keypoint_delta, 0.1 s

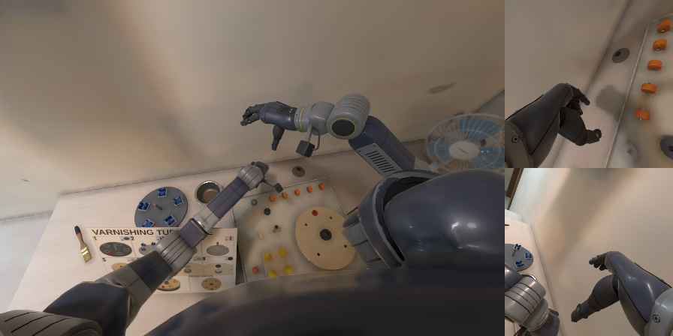R 22 366 356, -35 91 23, -77 -42 49, 96, tips 15 -12 123, 21 106 124, 4 106 125, -13 107 122, -28 104 102. L 35 681 377, -9 100 5, -42 1 -91, 37, tips 15 -11 124, 15 -83 126, 6 -44 74, -10 -40 66, -21 -39 60. Base. Head -17 57. Camera 787, 0 84 54, 100 0 0

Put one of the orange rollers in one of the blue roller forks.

R501500501499501499499501499t500500500r500500500 L556513496516501485495501502t500500500i500500500m500500500r500500500l500500500 B500500500
